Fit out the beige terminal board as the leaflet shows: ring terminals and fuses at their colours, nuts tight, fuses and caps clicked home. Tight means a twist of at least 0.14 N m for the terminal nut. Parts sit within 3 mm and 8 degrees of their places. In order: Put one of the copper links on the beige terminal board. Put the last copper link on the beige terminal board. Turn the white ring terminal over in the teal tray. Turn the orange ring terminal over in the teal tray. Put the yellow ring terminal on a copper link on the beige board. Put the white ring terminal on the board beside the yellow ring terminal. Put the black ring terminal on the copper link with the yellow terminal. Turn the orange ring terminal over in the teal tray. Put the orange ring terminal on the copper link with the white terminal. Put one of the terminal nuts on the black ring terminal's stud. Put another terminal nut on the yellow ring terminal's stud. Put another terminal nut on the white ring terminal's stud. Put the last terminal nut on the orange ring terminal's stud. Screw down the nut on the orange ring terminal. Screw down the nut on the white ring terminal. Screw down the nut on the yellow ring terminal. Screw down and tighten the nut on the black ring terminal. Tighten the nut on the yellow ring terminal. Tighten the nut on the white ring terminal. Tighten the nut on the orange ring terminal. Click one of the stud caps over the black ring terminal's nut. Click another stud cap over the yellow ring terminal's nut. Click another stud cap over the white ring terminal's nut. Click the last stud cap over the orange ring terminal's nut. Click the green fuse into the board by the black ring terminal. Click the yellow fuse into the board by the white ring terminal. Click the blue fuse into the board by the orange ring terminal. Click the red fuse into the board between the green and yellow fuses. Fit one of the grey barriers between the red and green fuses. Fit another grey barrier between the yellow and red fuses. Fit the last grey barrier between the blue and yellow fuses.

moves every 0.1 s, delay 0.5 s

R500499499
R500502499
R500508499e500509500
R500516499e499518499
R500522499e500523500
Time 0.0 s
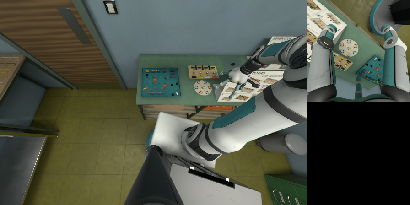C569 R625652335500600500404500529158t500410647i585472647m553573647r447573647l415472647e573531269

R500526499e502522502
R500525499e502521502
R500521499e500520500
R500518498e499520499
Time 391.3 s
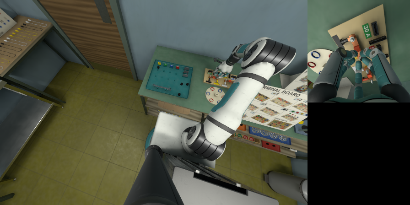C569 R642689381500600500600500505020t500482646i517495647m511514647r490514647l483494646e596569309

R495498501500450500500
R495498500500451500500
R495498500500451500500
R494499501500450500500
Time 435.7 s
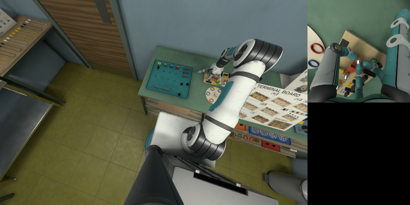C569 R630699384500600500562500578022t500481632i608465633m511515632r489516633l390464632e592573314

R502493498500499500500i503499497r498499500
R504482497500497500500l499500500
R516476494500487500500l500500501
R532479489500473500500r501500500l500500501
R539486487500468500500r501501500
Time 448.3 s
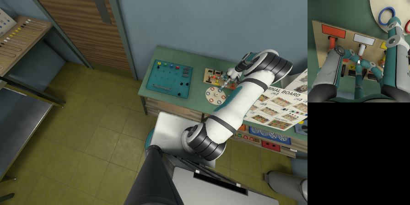C569 R664699374500600500448500586008t500488633i598468640m507509632r492510633l398467638e607582308

R499499499500518500500
R499499499501518500500i498501501
R499499499501518500500
R499499499500518500500
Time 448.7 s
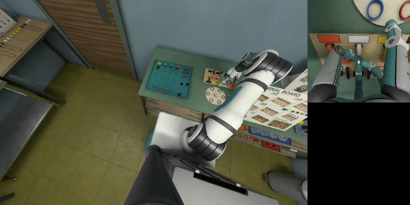C569 R664699374500600500470500595009t500488633i594470643m507509632r492511633l400468640e607582308

R499499499500518500500
R499499499500518500500
R499499499500518500500
R499499499500518500500
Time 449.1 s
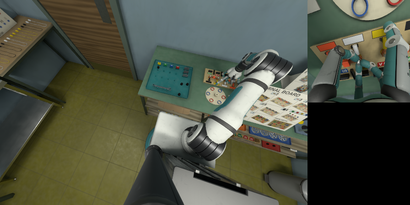C569 R664699374500600500496500600009t500488633i590470644m507509632r493511633l400468640e607581308

R499499499500518500500
R499499499500514500500m486485483r509481481
R499499499500507500500
hold
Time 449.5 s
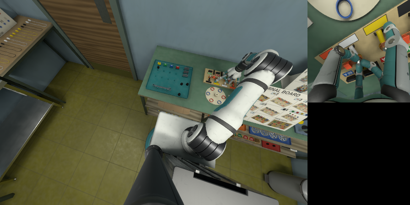C569 R664699374500600500523500597009t500488633i590471645m508509633r494511633l400468640e607581308

hold
Rt500516485m488489487r507485486
Rt500506496i500501500m496496496r503494496
Rt500499500i500499500m500500501r500501500
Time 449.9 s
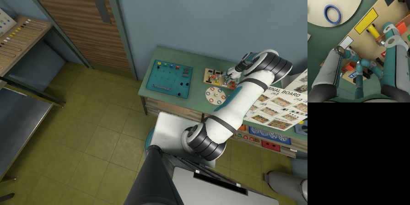C569 R664699374500600500544500590009t500489633i590470645m509508633r494512633l400468640e607582308

Ri501500500m500501500
Rt500498500i501500500m501501500r499501500
Ri500501500
Rt500496500m502503500r498502500
Rt500494500i507498496m503505500r495504499l496499497
Ri517496490m502505500r494504499l492497494
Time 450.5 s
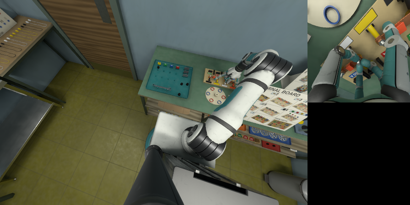C569 R664699374500600500544500590010t500488632i589469645m510509633r494513633l400468640e607582308

Ri517496489m500504500r497501500
Ri513497491l495498496
Ri509498493l494498495
Rr500499500l495498495
Ri503499497l496499496
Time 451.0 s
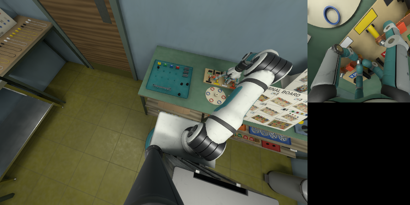C569 R664699374500600500544500590019t500483633i593468643m512512633r491516633l399467639e607582308

Rl496499497
R499497499i501500499
R499488499500495500500i503499497
R500478499500488500500
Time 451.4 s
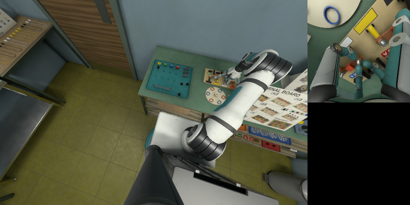C569 R664699374500600500545500590022t500481632i611464631m511515633r489516633l391465633e607582308

R500479499500473500500
R499487499500459500500
R499491499500452500500
R500491499500452500500
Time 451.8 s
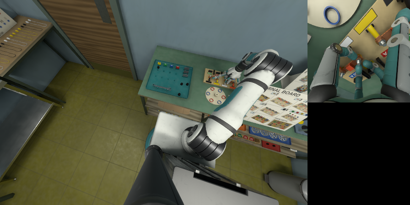C569 R663698374500600500544500590022t500481632i610464632m511515633r489516633l388464630e607581308

R500492499500461500500
R500494499500472500500
R499497499500485500500
R500498500500495500500
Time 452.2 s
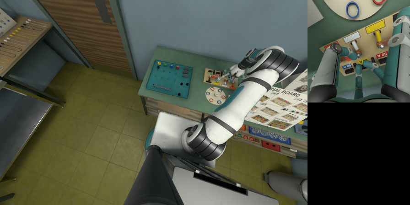C569 R664691374500600500499500600022t500481632i611464630m511515633r489516633l387463629e606577306

hold
R499499499
hold
R499501499
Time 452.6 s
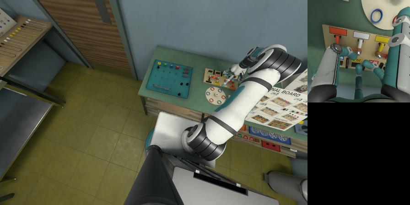C569 R664688374500600500449500586022t500481632i612464630m511515633r489516633l387463629e606576306

R500509499
R500517499
R499518499
R499515499
